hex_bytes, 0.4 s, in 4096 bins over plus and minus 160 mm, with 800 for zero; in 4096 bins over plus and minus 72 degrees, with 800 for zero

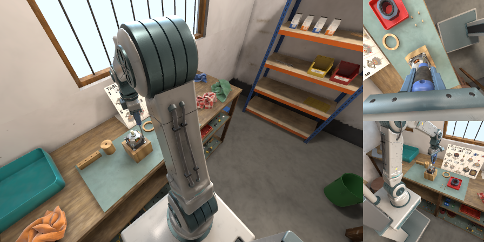R -202 487 478, 1 100 1, 42 0 -91, 31. Base. Camera 781, 0 73 68, 100 0 0

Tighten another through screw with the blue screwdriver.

80480B8017FA800D17CE4800800800
